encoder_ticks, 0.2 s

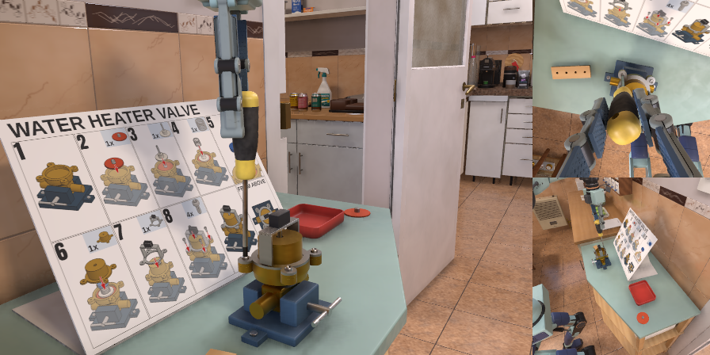R joints -14 29 24 65 -12 89 17, 509 259 1105, 0 -1 -100, 33 -94 1, 33. Torso joints 284. Base. Camera 240 718 1157, 44 -87 -23, -90 -44 -3
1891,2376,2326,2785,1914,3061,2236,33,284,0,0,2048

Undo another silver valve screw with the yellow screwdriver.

1923,2381,2383,2794,1885,3058,1930,23,284,0,0,2048
